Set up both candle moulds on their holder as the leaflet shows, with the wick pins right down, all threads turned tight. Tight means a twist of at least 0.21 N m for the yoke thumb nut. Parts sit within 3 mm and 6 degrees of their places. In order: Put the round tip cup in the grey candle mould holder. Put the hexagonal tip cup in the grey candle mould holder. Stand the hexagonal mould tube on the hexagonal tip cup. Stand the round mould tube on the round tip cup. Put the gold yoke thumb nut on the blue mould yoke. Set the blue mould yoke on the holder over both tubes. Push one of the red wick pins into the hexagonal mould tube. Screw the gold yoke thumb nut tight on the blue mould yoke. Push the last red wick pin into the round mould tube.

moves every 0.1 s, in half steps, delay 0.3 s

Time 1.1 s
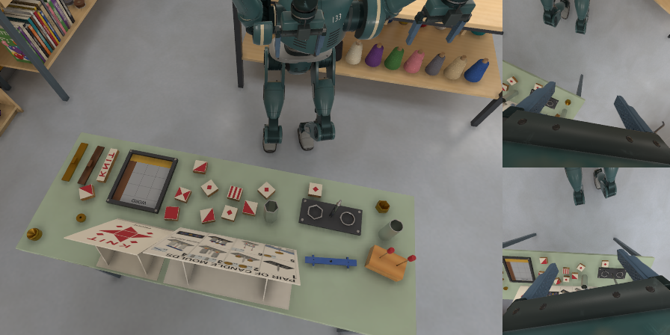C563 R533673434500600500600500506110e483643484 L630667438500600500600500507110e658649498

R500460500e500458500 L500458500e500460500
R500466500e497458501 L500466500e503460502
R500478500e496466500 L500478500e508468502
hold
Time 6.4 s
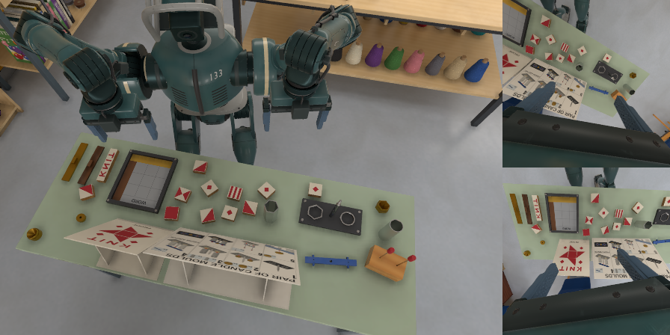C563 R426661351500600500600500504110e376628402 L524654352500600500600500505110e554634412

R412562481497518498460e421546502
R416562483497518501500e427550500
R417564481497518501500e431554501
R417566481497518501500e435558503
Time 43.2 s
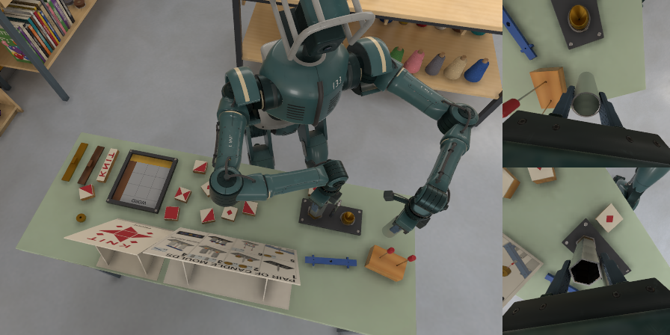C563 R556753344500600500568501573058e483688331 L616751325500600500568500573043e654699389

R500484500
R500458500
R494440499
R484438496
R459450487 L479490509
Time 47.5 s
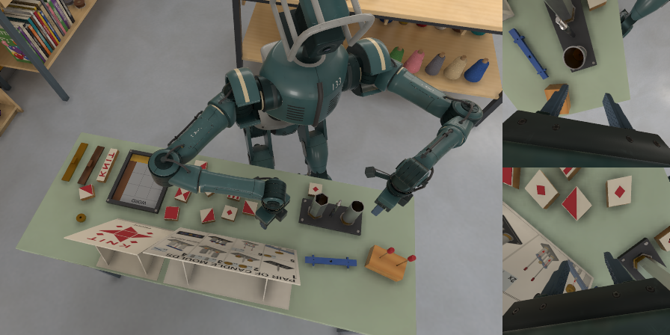C563 R514755331500600500568500573065e441692347 L603736336499600500568501573065e653693388

hold
hold
hold
B500499499
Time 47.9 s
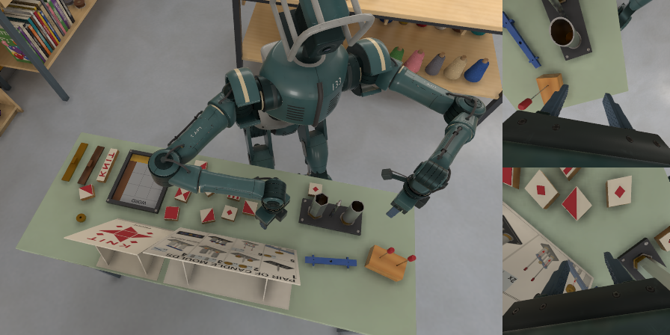C563 R514755331500600500568500573065e441692347 L611737334500600500568500573065e658694393

B499496491
B499489477
B498482460
B496475446
B495470436
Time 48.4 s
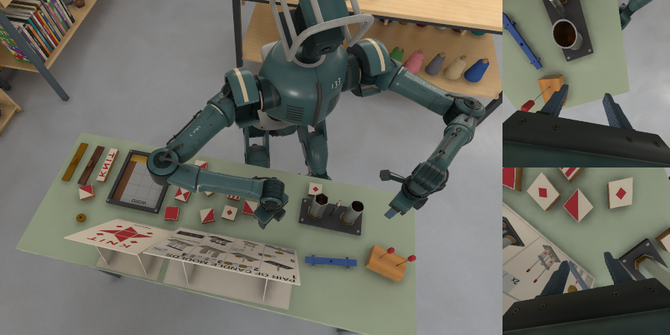C563 R512755332500600500569500572065e440692347 L608737333500600500570501572065e656694392

B495468431
B495469431
B495471436
B496475445
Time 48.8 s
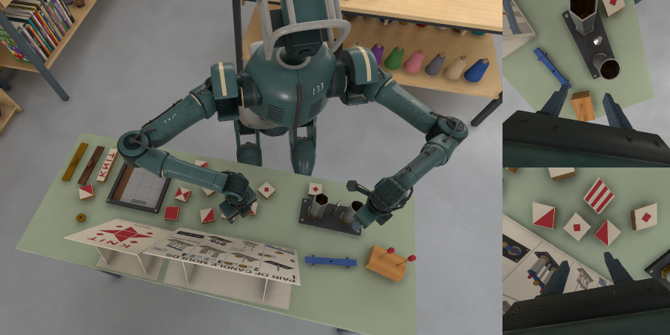C563 R483755336500600500580500560065e418692362 L579737322500600500580500559065e639694374

B497480457
B498488472
hold
hold
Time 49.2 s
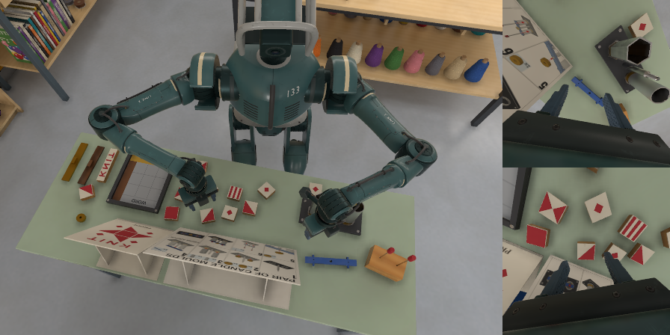C563 R454755347501600500590500544065e393692385 L546737315500600500590500544065e612694355

hold
hold
hold
hold
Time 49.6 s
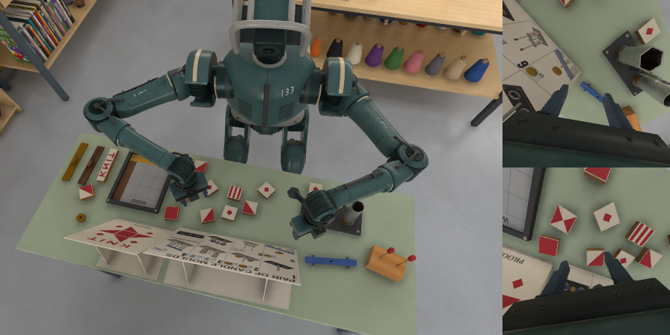C563 R450755349500600500591500541065e388692392 L540737315500600500591500541065e605693351

R493500501500504500481 L504502497500496500473
R458498509500518500500 L519514490500476500500
R420496517500536500500 L538528480500454500500
R399494517500546500500 L548538476500444500500
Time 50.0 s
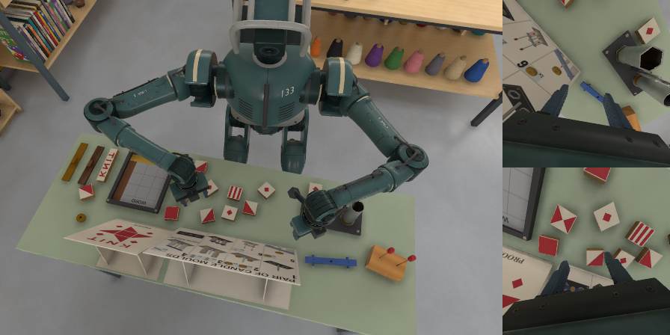C563 R450755349500600500591500541065e388692391 L540737315500600500591500541065e605694351

R396496514500548500500 L549542474500442500500
R396498511500548500500 L547550473500442500500
R395500508502548501500 L549554474500442500500
R397500505502546501500 L547560473500442500500
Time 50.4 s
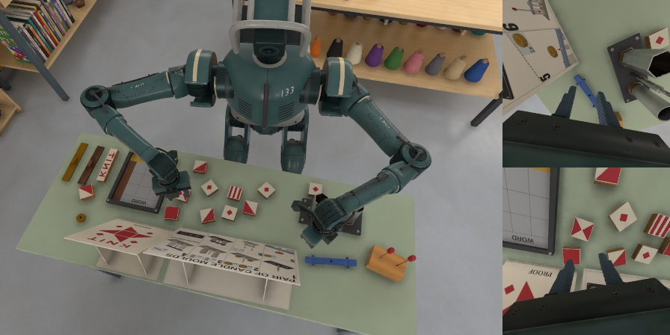C563 R433754352500600499599500516046e382693404 L548743311500600500573500568038e609696353

R396500502500546500500 L549566474500442500500e517520514
R396500497499548502500 L549570474500442500500
R396500493499550502500 L545568477500446500500
R398500489502548501500 L527546485500466500500
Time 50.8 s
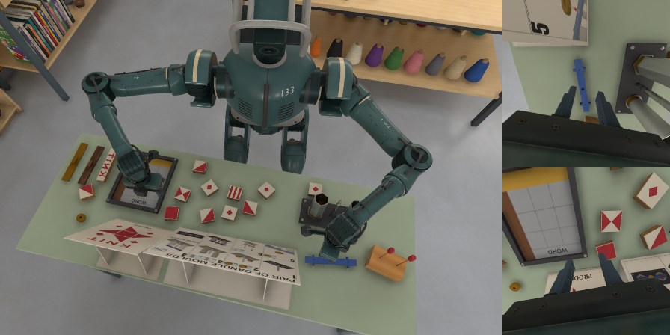C563 R411754354501600500598499481046e378695420 L558756305500600500537500593038e613701356

R395500487502548501500 L510518494
R395500483500548500500
R399502480500548500500
R403510476499546502500
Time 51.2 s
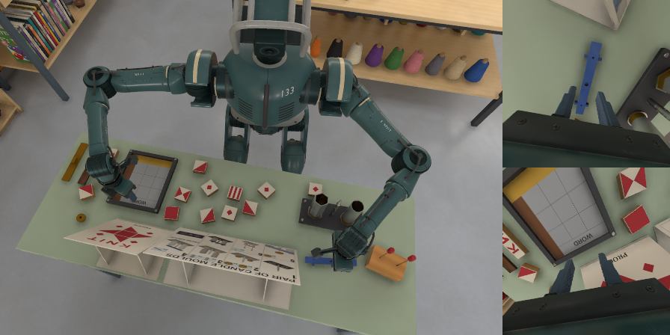C563 R388754352500600500585500448046e378695426 L566767301500600501507499600038e615706358

R405522473499544502500e503494461 Le500502500
R407534469499544502500
R411540467499542502500
R415548467500540500500
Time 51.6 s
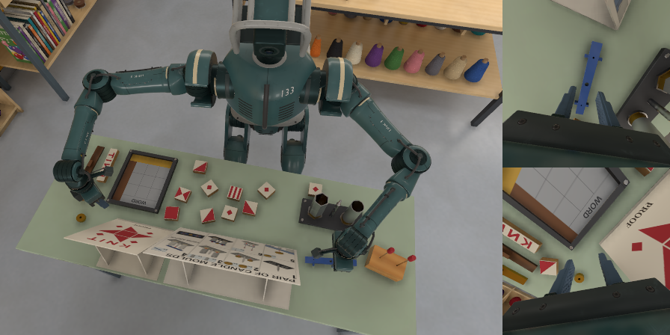C563 R367756349501600500562500421046e378695423 L566767301500600500507500600038e615706358

R422546468500538500500
R448530478499524502500
hold
hold
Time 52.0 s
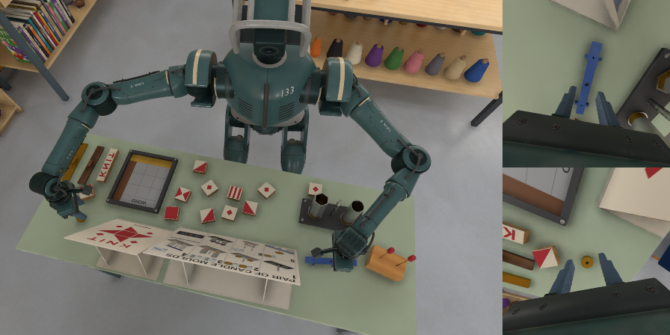C563 R348765343501600500535500406046e380696411 L566767301500600500507500600038e615706358

hold
hold
hold
R501500498
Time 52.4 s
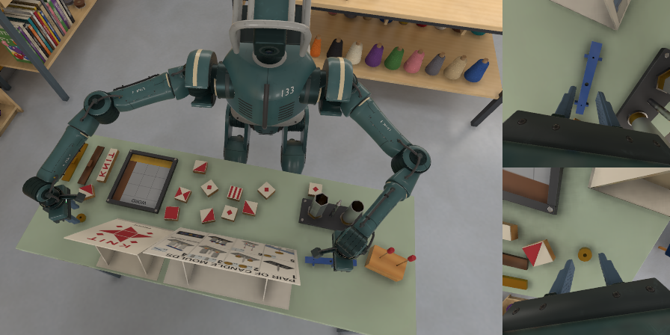C563 R344767341500600500528500404046e382698403 L566767301500600500507500600038e615706358

R502500497 L503500499
hold
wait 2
R494526503500516500500 L497526501
R490550506500528500500 L495552502
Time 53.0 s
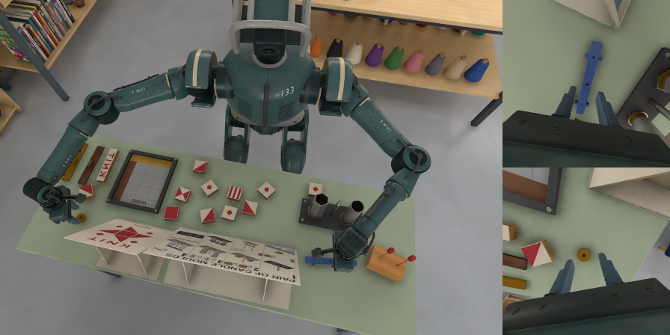C563 R344767340500600500528500404046e382698403 L566767301500600500507500600038e615706358

R493556505500522500500 L495562502
R497544501500510500500 L498550499497498501500e496514500
R499526502 L502528501
L502508501500500500500
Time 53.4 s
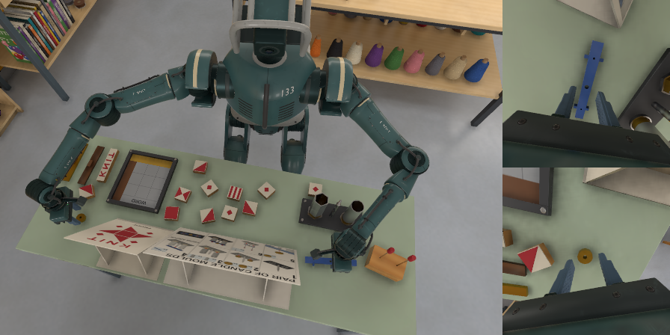C563 R343772341500600500518500402046e383700402 L566772301500600500507500600038e614709358

hold
R500500500500500500460 L500500500500500500462
R500500500500500500460
R500500500500500500460
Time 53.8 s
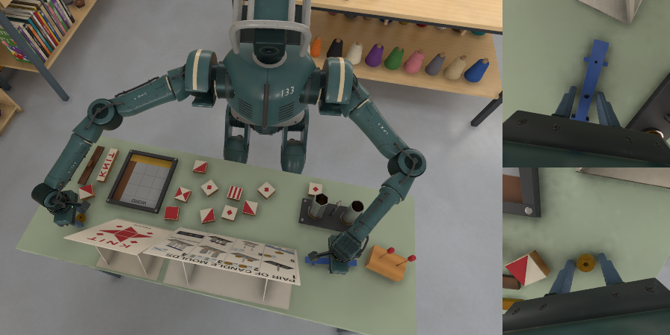C563 R342778341500600500514500401046e384703400 L565779301500600500507500600038e614711358

hold
hold
hold
R500496500 L500496500
